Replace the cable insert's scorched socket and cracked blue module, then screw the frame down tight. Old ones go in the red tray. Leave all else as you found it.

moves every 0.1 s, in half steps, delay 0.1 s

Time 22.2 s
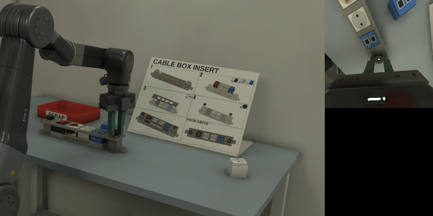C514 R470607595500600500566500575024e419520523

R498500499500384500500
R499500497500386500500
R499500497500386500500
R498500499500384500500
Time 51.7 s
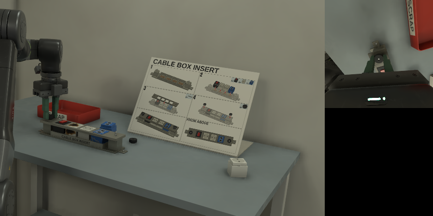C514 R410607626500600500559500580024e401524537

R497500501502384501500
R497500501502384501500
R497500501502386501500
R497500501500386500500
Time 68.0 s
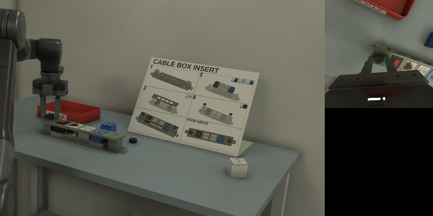C514 R410607626500600500599500485035e401524537

R501500498500614500500
R501500498500616500500
R501498498502616501500
R501498498502614501500
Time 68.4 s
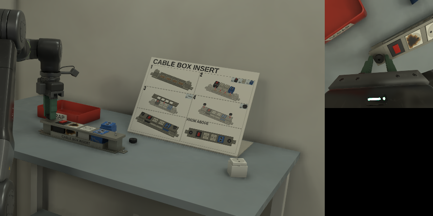C514 R410607626500600500555500416035e401524537

R501498498500614500500
R499498497500614500500
R499498497500614500500
R501498498502614501500
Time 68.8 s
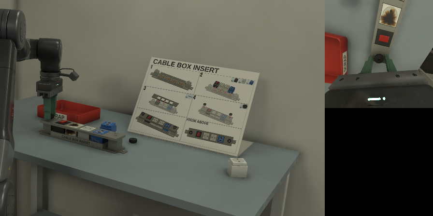C514 R410606626500600500474500403035e401524537

R500500500502616501500
R501500498500608500465
R499500497500568500500
hold
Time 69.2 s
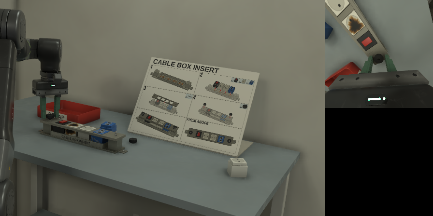C514 R410607626500600500413500450035e401524537

R501498498500504500500
hold
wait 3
R499498497500492500500
R499498497500452500500
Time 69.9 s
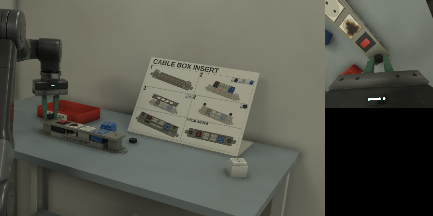C514 R410607626500600500411500455024e401524537

R499498497500410500500
R499498497500390500500
R501498498500386500500
R501498498500386500500
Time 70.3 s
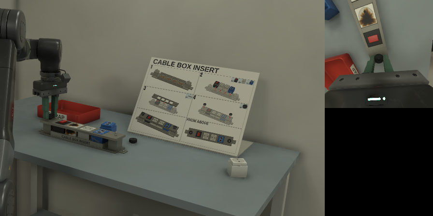C514 R410607626500600500447501415024e401524537

R501498498500386500500
R501498498500384500500
R501498498500384500500
R500498500500386500500
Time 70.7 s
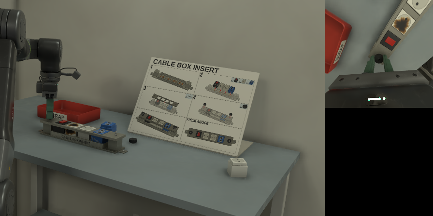C514 R410607626500600500529500404024e401524537

R500498500501386498500
R500498500501384498500
R500498500501384498500
R500498500501386498500
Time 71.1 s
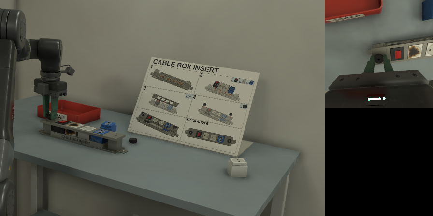C514 R410607626500600500586500448024e401524537

R500498500501386498500
R499498502501384498500
R499498502501384498500
R499498502501384498500
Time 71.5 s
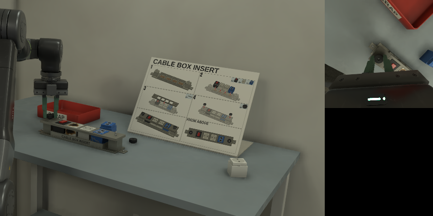C514 R410606626500600500592500540024e401524537

R499498502503386499500
R497498501502386501500
R497498501502384501500
R497498501502384501500
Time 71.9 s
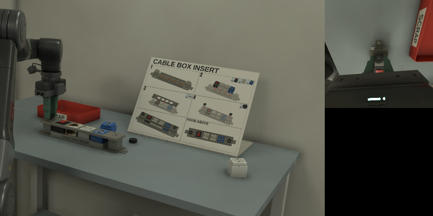C514 R410606626500600499531501595024e401524537

R497496501502386501500
R498496499502386501500
R498494499502384501500
R498494499500384500500
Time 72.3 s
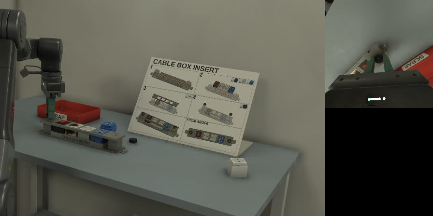C514 R410606626500600500459500591024e401524537

R498496499500392500500
R499498497500432500500
hold
R499498497502496501500
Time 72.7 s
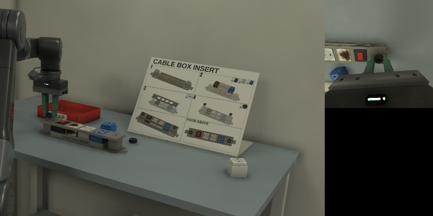C514 R410606626500600500405500532024e401524537

hold
hold
R499478497
R503462499500506500500
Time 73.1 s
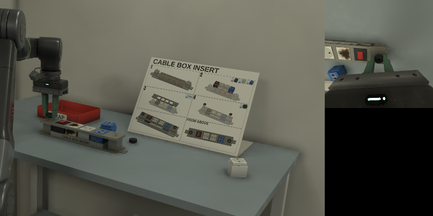C514 R410606626500600501405500530024e401524536

R519462504500532500500
R541476513500562500500
R563498518500586500500
R576516524500600500500
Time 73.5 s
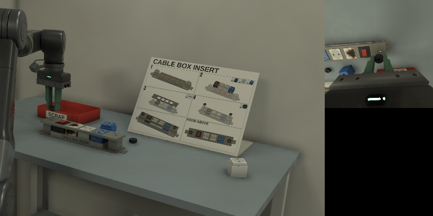C514 R414599628500600500414500551024e402524537

R583526525500608500500
R583528525500608500500
R579532523500604500500
R570538520500594500500
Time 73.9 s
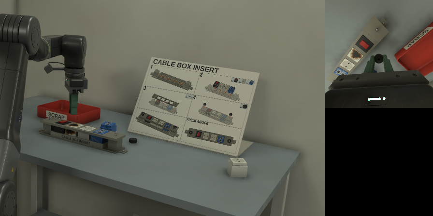C514 R430604633500600500474500597024e408528545

R544548512501560498500
R519554504501526498500
R503552499
R498544499
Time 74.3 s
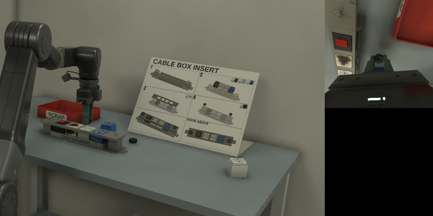C514 R440612636500600500519500598024e413533551

R499524497
R499506497
hold
hold
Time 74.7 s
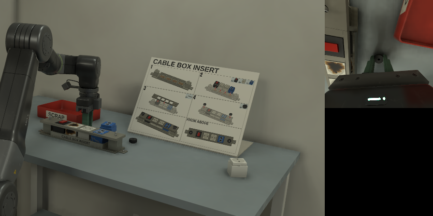C514 R441620637500600500521500598024e413534552

R499500497500500500518
hold
hold
hold
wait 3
